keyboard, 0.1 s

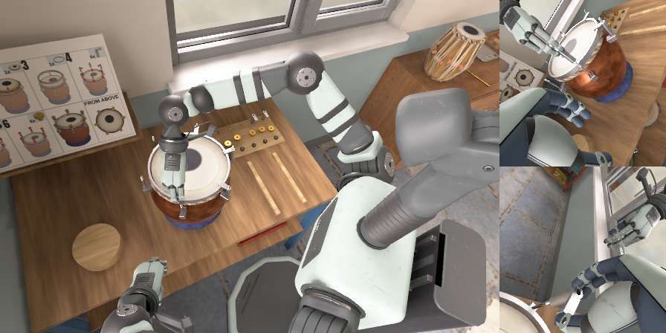R -90 674 357, 0 100 0, 0 0 -100, 30, tips 15 17 105, 20 61 105, 5 58 105, -8 36 47. L -105 690 130, 3 100 0, 9 0 -100, 43, tips 13 -12 105, 20 -67 105, 5 -67 105, -8 -34 55. Base. Camera 1012, 11 83 54, 99 -13 0

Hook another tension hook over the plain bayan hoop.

R> f1 x15 L> x1
